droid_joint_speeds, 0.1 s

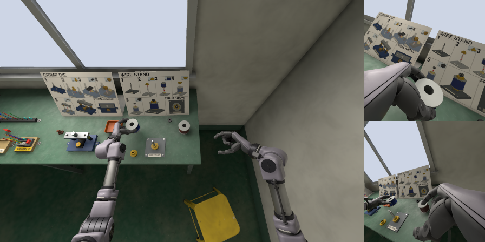R joints -7 23 121 65 -62 24, 441 -172 232, -7 82 -57, 100 9 0, 36, tips 15 11 124, 24 82 126, 5 44 74, -11 40 66, -27 38 59. L joints 8 11 79 28 -27 45, 604 303 98, 51 -61 -61, -77 -64 -1, 61, tips 14 -9 124, 24 -85 125, 5 -85 125, -11 -40 59, -27 -38 54. Torso joints 578. Base. Head 0 62. Camera 224 0 872, 47 0 -88, 0 -100 0

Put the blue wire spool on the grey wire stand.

[0.01, 0.00, 0.00, 0.00, 0.00, 0.00, 0.62, 0.000, 0.000, 0.000, 0.000, 0.000, 0.000, 0.000, 0.000, 0.000, 0.000, 0.000, 0.000, 0.000, 0.000, 0.000, -0.31, -0.11, 0.87, -0.29, -0.57, 0.20, 0.52, 0.000, 0.000, 0.000, 0.000, 0.000, 0.000, 0.000, 0.000, 0.000, 0.000, 0.000, 0.000, 0.000, 0.000, 0.000, 0.000, 0.000, 0.000, 0.00, 0.00, 0.00]
